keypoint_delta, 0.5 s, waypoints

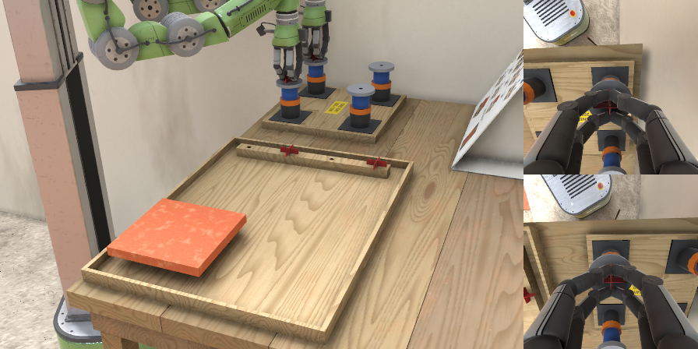R 48 574 1702, 0 100 1, 41 -1 91, 0, tips 19 -4 144, 18 6 145, -18 5 145, -18 -5 144. L 135 573 1890, 0 100 0, 47 0 88, 0, tips 19 3 144, 18 -7 145, -18 -5 144, -18 5 145. Base. Camera 1515, -2 46 89, 100 5 0

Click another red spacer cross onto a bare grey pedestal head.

R500493501499500498499500498t500538468i500450447m500451449r500549449 L500493500500500500500500500t500461467i500551449m500549449r500451449 B500500500
